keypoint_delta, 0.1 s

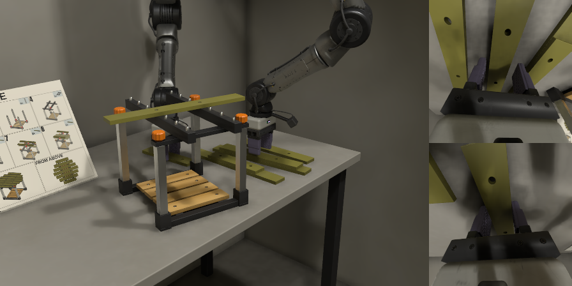R -148 558 1428, 0 100 0, -61 0 -79, 41. L 135 532 1405, 0 100 0, -61 0 -79, 52. Base. Camera 1317, 0 35 94, 100 1 0

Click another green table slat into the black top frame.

R500502500494500493505500507 L500518500500500500500500499 B500500500
